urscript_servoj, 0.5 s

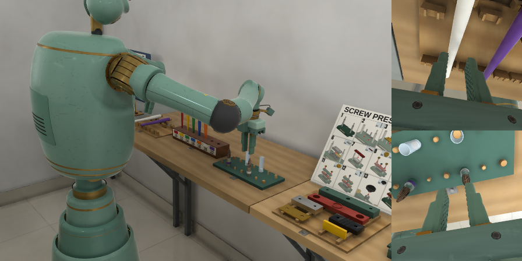R joints 59 64 -56 104 111 -112 -109, 454 -369 110, 0 0 -100, 1 -100 0, 24. L joints 100 46 -121 73 137 -94 -130, 487 369 72, -30 -1 -95, 1 -100 0, 24. Torso joints 324. Base. Camera -523 -1304 647, 58 74 -33, 79 -62 1
servoj([1.0216, 1.1139, -0.9756, 1.8192, 1.9298, -1.9605, -1.8974]) # right
rq_move(200) # right
servoj([1.7420, 0.8067, -2.1097, 1.2776, 2.3852, -1.6425, -2.2675]) # left
rq_move(200) # left
set_torso([0.324])
set_base([0.000, 0.000, 0.0000])

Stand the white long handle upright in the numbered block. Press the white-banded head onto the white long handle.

servoj([0.9912, 1.1401, -0.9616, 1.8033, 1.9065, -1.9230, -1.9555]) # right
servoj([1.6987, 0.7593, -2.0870, 1.1608, 2.4655, -1.7545, -2.2813]) # left
set_torso([0.323])
set_base([0.000, 0.000, -0.0001])
